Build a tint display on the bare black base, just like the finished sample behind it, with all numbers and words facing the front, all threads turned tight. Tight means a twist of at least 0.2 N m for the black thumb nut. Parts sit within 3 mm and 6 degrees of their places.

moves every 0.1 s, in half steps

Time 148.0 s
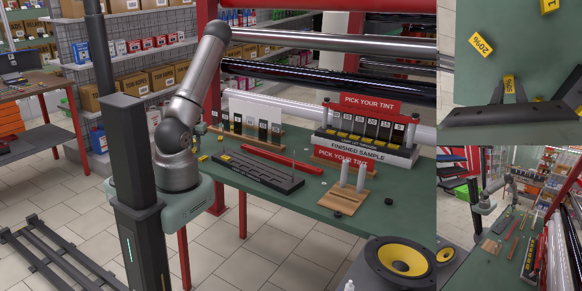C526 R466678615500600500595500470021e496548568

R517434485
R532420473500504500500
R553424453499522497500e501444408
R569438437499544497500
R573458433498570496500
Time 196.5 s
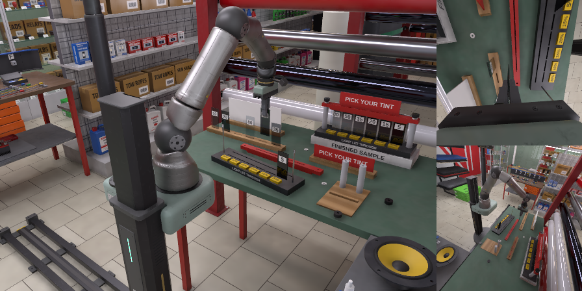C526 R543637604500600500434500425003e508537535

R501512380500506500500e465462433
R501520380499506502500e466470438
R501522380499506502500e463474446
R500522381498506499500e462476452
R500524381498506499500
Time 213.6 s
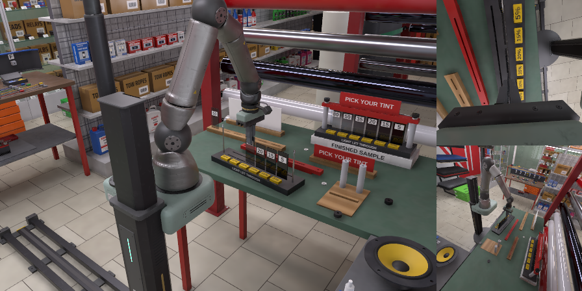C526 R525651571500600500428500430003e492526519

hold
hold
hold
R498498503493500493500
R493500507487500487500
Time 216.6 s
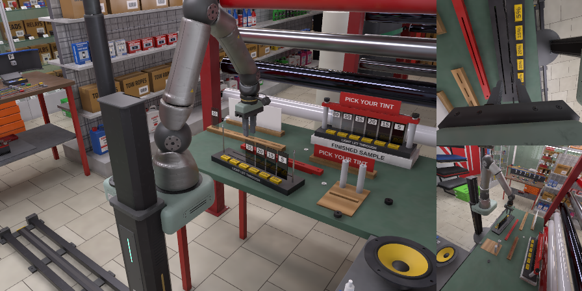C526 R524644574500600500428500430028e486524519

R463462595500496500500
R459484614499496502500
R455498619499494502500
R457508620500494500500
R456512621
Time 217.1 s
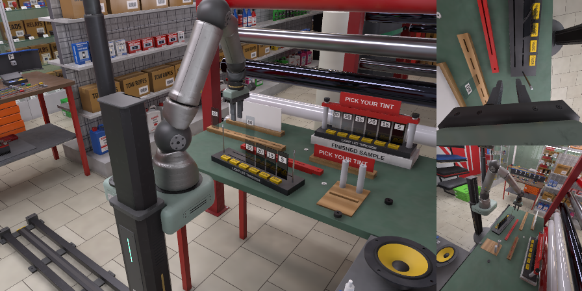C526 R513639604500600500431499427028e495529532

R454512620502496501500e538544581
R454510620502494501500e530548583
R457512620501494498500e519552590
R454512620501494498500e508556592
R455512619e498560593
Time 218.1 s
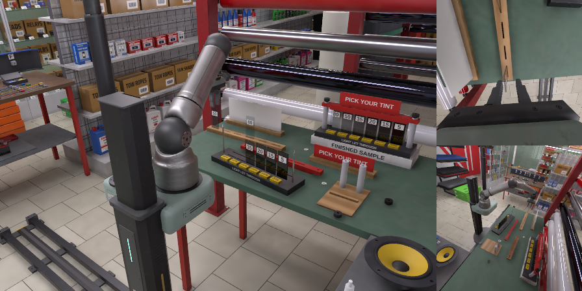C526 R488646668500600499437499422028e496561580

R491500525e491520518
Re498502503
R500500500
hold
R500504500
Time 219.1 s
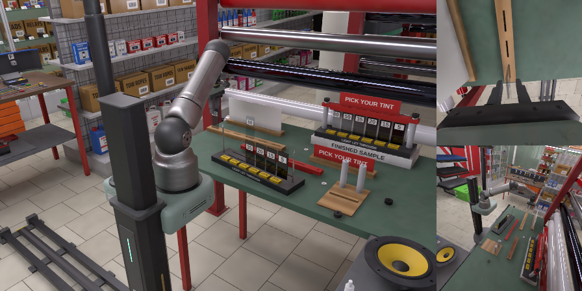C526 R488657670500600500438500422028e495568585

R500512500
hold
hold
R500500500500500500472
hold
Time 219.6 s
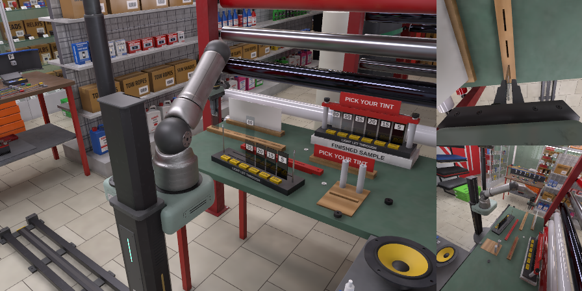C526 R488657670500600500438500422003e495568585

hold
hold
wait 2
R500480500
R501460498
R503438492e502474482
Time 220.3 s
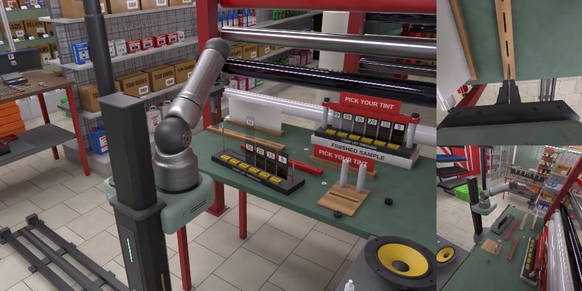C526 R488651670500600500438500422003e495566584

R506426483e504464472
R514426459500502500500e507446455
R519440434500504500500e514434438
R529464407e520428420
R536486388497504501500e517428409
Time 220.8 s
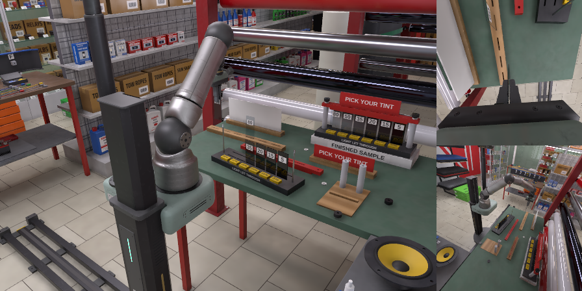C526 R493636653500600501436501423003e498551569

R538502380499506502500e511434408
R538512380500506500500e506442409
R537516379500506500500
R537516379497506501500
R538518380497504501500
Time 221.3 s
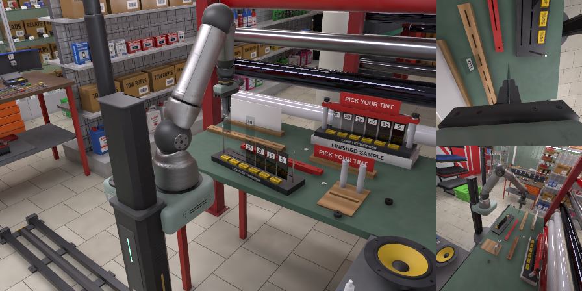C526 R504640619500600500432500427003e498535545

R538518380499504502500
R537518379500506500500e478468427
R537520382
R536526388498504499500
R531530399
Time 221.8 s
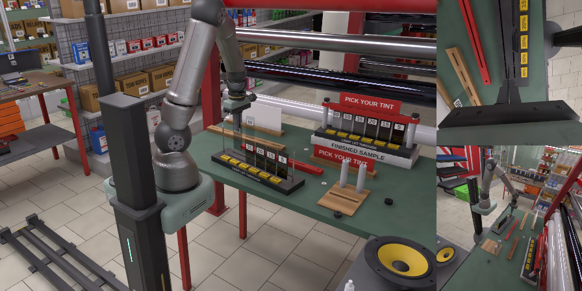C526 R514646587500600500429500430003e491526526

R521530433
R510528469
R503518492
R501508498500502500500
hold
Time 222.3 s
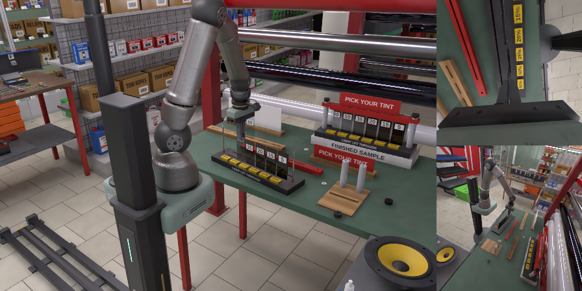C526 R516651580500600500428500431003e491526524

hold
hold
R499502502
R497506501
R497512501
R499518502
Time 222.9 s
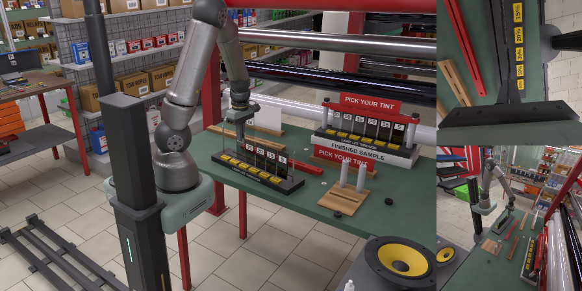C526 R515653581500600500428500430003e493527525

R500520500
R500518500
R500510500
hold
hold
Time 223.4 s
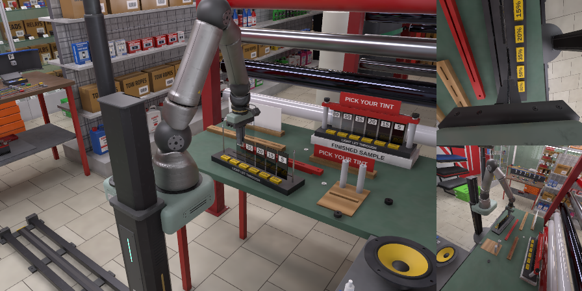C526 R515656581500600500428500430003e495528527

R500502500500500500515
hold
hold
hold
hold
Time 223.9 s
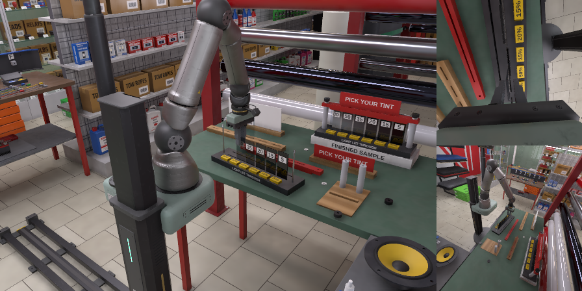C526 R515657581500600500428500430018e495528527

hold
R500478500
R502454501500500500510
R502432508500498500500e459482471
R504420519e458484476
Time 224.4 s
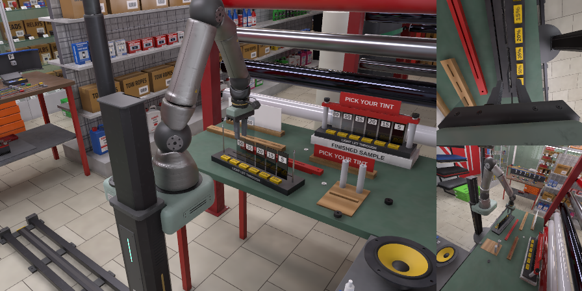C526 R516647581500600500429500430028e489525523

R512428545499496502500
R517450575500494500500
R524480603500492500500
R527504617500492500500
R530522624500492500500
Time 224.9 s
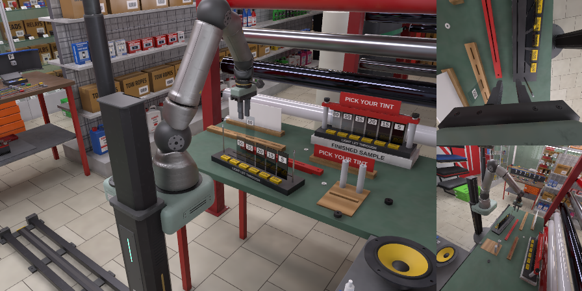C526 R521637603500600500433500426028e498530530

R529532625500492500500e577568587
R527534621500492500500e565574588
R527534614501494498500e545574586
R520526588501496498500
R514516556
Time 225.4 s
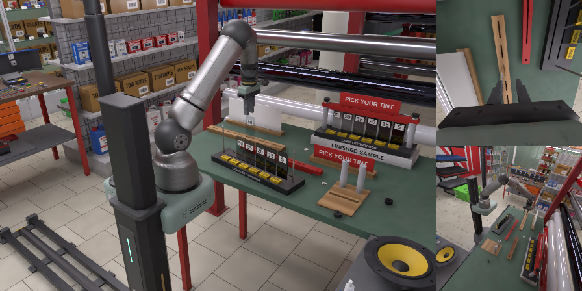C526 R528645634500600499437499422028e513549553

R507506526503498499500
R502502508
hold
hold
R500522500
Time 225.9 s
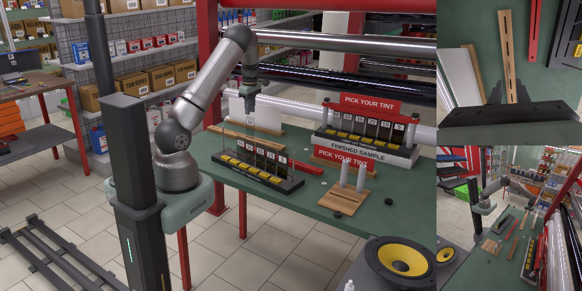C526 R529646637500600500438500422028e513551556

R500544500
R502554501
R500548500
R500528500
R500510500
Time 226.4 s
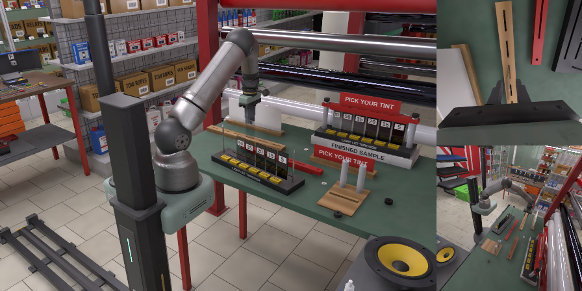C526 R529657637500600500438500422028e515555559

R500502500
R500500500500500500472
R500500500
hold
hold
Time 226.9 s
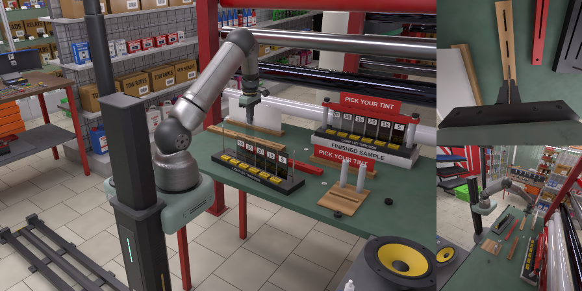C526 R529657637500600500438500422003e515555559

hold
hold
R500482500
R498460499
R497436493500502500500e491472477
R492424483e485462467
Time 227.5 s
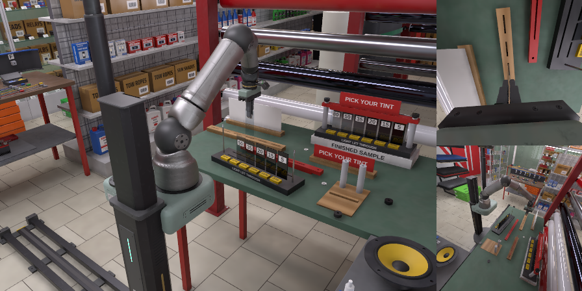C526 R529649637500600500438500422003e514551556

R481430459500504500500e475450453
R468448435500506500500e465442440
R458476409500508500500e459438431
R450502392499508502500
R447520386499508502500
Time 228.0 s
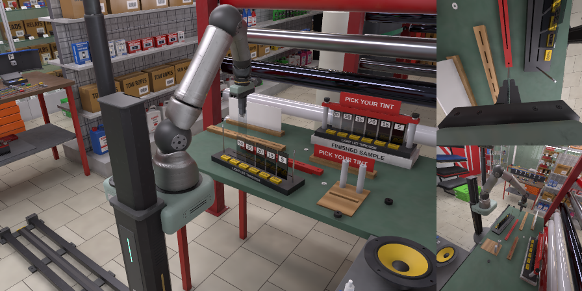C526 R518639614500600501433500426003e503535540

R449530387499510502500
R452538393499508502500
R456540406498506499500e460476463
R470538438
R486532470499502502500
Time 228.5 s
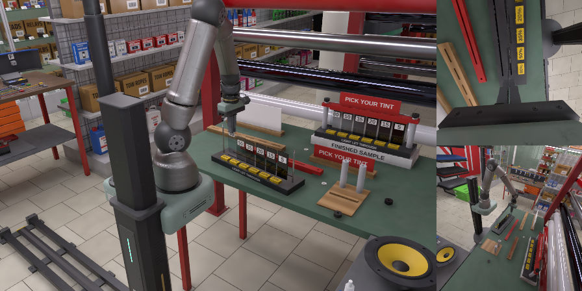C526 R507649591500600500428500430003e491527528

R496520491
R499508497
hold
hold
hold
R500494500
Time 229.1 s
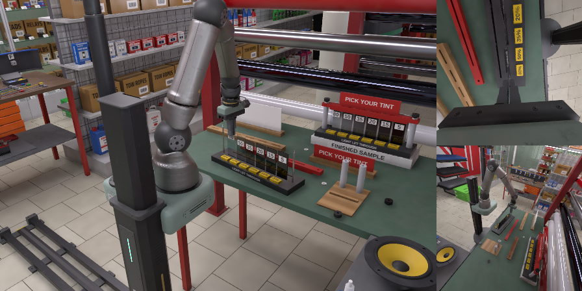C526 R507651590500600500428500430003e492527529

R499490502498500499500
R497490505493500493500
R496494507489500488500
R496496507492500490500
hold
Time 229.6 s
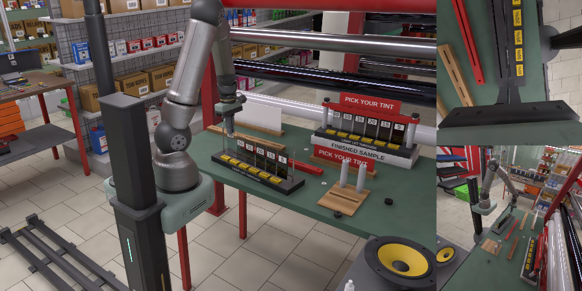C526 R506649591506600494428500430003e490527531

hold
hold
hold
hold
R497504498
R497506498
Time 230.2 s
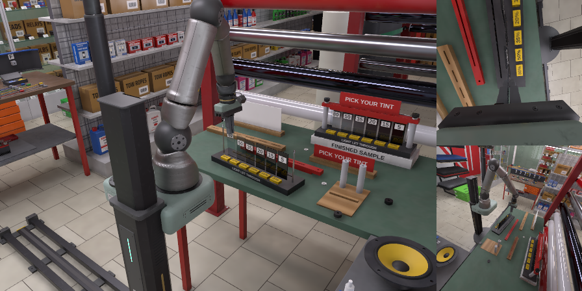C526 R506650591506600494428500430003e490527531

R498508499
R497508501
R495506504
R495504504
R502504497506500509500
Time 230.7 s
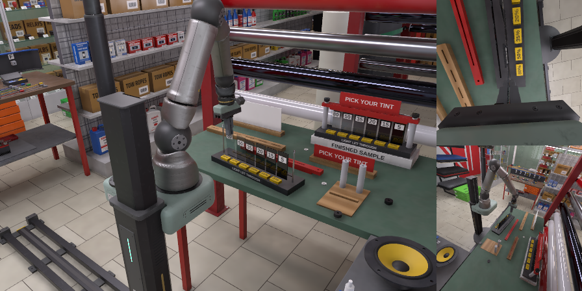C526 R505651591506600494428500430003e490528533

R508506491513500513500
R507506493510500511500
R502508497
R500514500
R499518497
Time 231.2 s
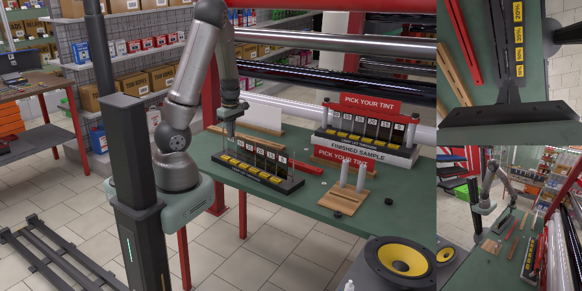C526 R506654590500600500428500430003e493528530

R499514497
hold
hold
R498504499499500502515
hold
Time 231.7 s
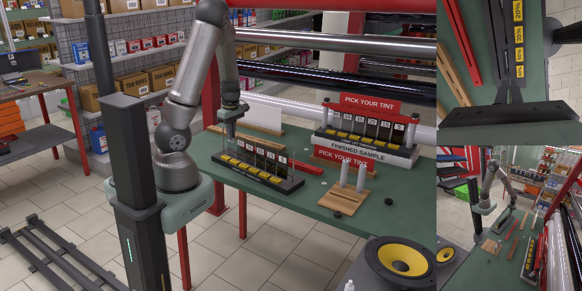C526 R506655590500600501428500430008e494528530

hold
hold
hold
hold
R502482501
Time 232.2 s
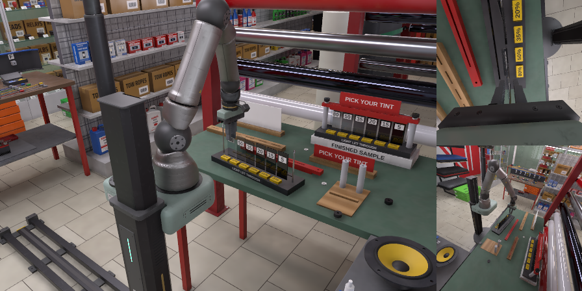C526 R506655590499600500428500430018e494529531

R502460501500500500512
R501436506
R504424512500498500500e460480470
R511426531502498501500e481490481
R519440552502498504500
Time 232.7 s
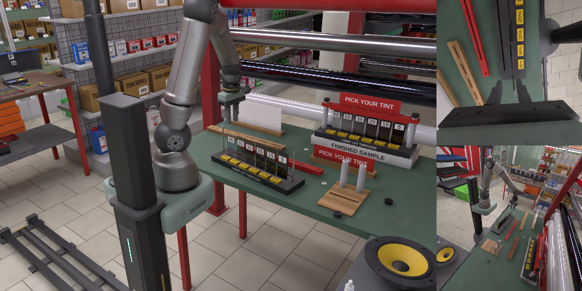C526 R508638593499600501429500430030e486524524

R527460581504496505500
R534478600504494505500
R539496610504494505500
R541510614505496503500
R539516615505496503500e570566576
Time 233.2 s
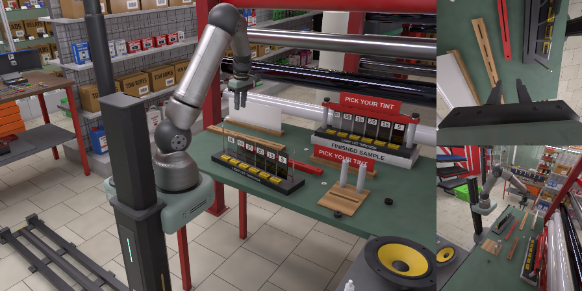C526 R517633620494600504432499427030e502534538

R539518615507494504500e563572576
R540518613506494506500e551576580
R539518615506496506500e539582584
R539520615507496504500e528588587
R540518613505496503500e517596589
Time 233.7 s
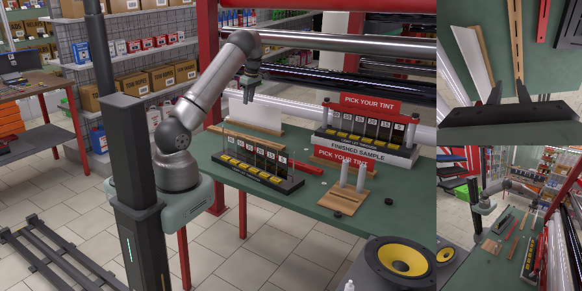C526 R527638651489599508435499424030e516557561

R537516606505496503500e502600589
R533516597505496503500e488606590
R527512577e479596577
R519508555e475580562
R510504530e481550538
